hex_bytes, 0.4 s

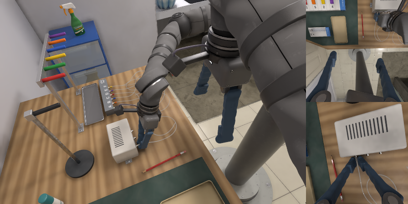R -96 562 308, -25 94 -23, -34 13 93, 5. L 103 307 241, 0 100 0, -16 0 99, 124. Camera 586, -7 74 67, 100 10 0

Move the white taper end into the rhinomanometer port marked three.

7A47F17E9800800800FFC800800800800800800000
